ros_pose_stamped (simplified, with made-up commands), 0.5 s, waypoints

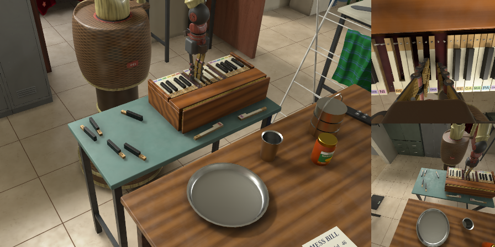R 511 140 126, 1 0 -100, -1 -100 0, 17. Base. Camera 1565 -721 975, -61 47 -64, 59 81 4
pose: {position: {x: 0.5109, y: 0.1398, z: 0.1262}, orientation: {x: 1.000, y: -0.006, z: 0.003, w: 0.001}}
gripper: {position: 0.0173}
base: {forward: 0.0000, left: 0.0000, turn_left: 0.000}

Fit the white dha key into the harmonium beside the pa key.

pose: {position: {x: 0.5110, y: 0.1402, z: 0.1423}, orientation: {x: 1.000, y: -0.003, z: 0.004, w: -0.001}}
gripper: {position: 0.0205}
base: {forward: 0.0000, left: 0.0001, turn_left: 0.000}
